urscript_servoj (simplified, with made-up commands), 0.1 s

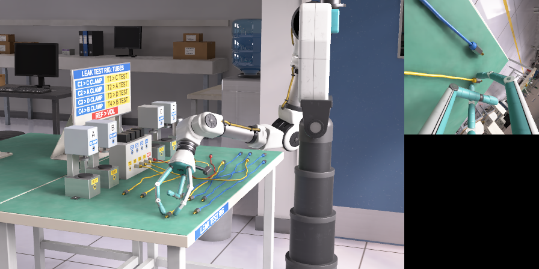R joints 9 7 -45 106 37 -72 -37, 410 185 5, 6 67 -74, 8 74 67, 49, tips 0 53 154, 17 10 199, -17 10 200. Torso joints 467. Base. Camera -22 1854 562, 20 -96 -18, -98 -20 0
servoj([0.1521, 0.1265, -0.7879, 1.8414, 0.6371, -1.2559, -0.6408])
rq_move(184)
set_thumb([0.000, 0.053, 0.154])
set_index([0.017, 0.010, 0.199])
set_middle([-0.017, 0.010, 0.200])
set_torso([0.467])
set_base([0.000, 0.000, 0.0000])

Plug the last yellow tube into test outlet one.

servoj([0.1519, 0.1263, -0.7880, 1.8407, 0.6362, -1.2557, -0.6405])
rq_move(187)
set_index([0.013, 0.007, 0.199])
set_middle([-0.013, 0.007, 0.199])
